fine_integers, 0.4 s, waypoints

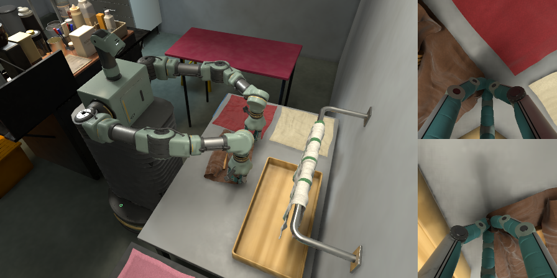R 652 -103 816, 0 0 -100, -73 68 0, 3, tips 0 -3 148, 11 7 147, -10 7 148. L 635 145 818, 0 0 -100, 19 98 0, 0, tips 0 4 148, 7 -4 148, -7 -4 150. Base. Camera 839 -732 1769, -31 61 -73, 91 41 -4
65211,-10281,81639,-12518,28803,37,330,0,-340,14803,1108,735,14741,-975,743,14775,63501,14456,81772,3049,31239,7,0,0,384,14815,705,-425,14841,-671,-391,14952,0,0,0

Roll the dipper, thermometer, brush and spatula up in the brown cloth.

64726,-10346,83531,-12521,28809,39,0,0,1037,14014,-343,-239,13841,505,-282,13889,62809,14400,83618,3079,31244,-7,735,0,-920,14099,-960,505,13742,1162,688,13807,0,0,0
